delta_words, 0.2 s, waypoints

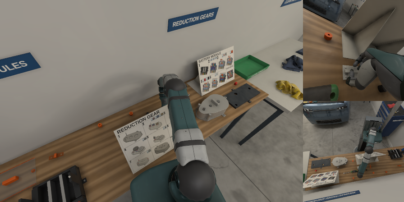R 110 841 591, 10 99 -3, -5 -2 -100, 10, tips 18 29 107, 18 64 108, 6 44 74. Base. Head -17 50. Camera 853, 0 76 64, 100 0 0

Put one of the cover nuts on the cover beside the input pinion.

R down 4 tipaway 0 close 1t500502500i500498500m500501500 B500500500
